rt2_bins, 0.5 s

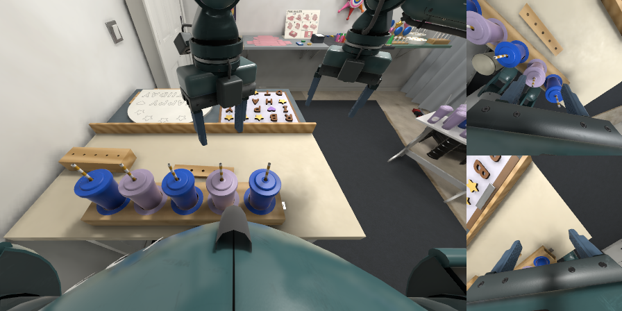R 470 -248 1085, 1 1 -100, -50 -87 -1, 94. L 352 24 1097, -1 1 -100, 50 -86 -1, 70. Base. Head 0 48. Camera 108 0 1296, 67 0 -74, 0 -100 0

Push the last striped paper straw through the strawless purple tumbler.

0 128 128 128 128 128 128 36 191 131 144 123 126 128 92 128 128 128 128 128
